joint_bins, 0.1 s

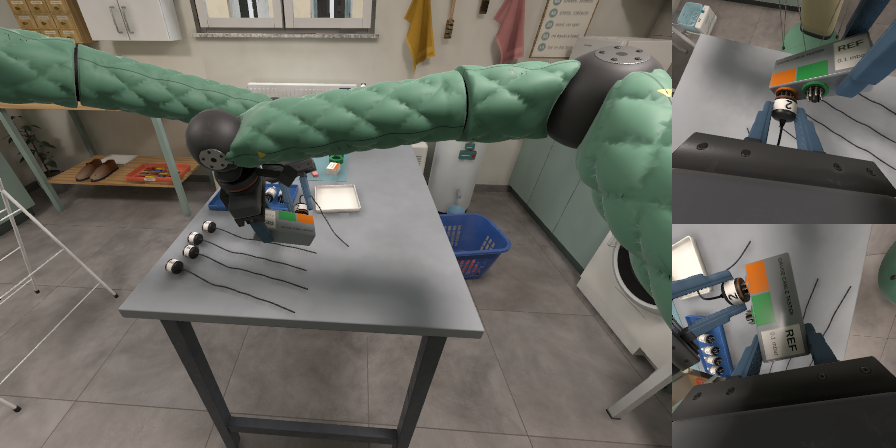R joints 106 1 -95 105 -95 91 -5, 603 265 159, 35 -8 -93, -89 -33 -31, 55. L joints -57 135 49 101 149 -80 46, 691 222 152, -50 -38 -78, -28 92 -27, 31. Torso joints 546. Camera 150 24 502, 80 17 -57, 21 -98 0

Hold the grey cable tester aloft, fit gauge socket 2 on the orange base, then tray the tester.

128 128 128 128 126 127 127 103 128 128 128 129 128 129 129 2 128
